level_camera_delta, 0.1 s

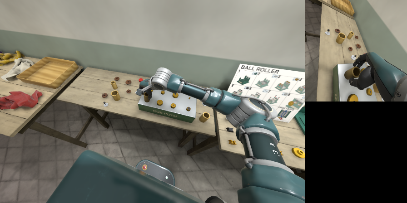R -38 483 383, 0 100 0, -61 0 79, 39, tips 15 19 124, 24 73 125, 6 73 125, -10 42 57, -22 42 51. Base. Camera 618, 0 82 57, 100 0 0

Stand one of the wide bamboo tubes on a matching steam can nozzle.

R500500500500500500507t500497500i500504500m500503500r500498506l501499504
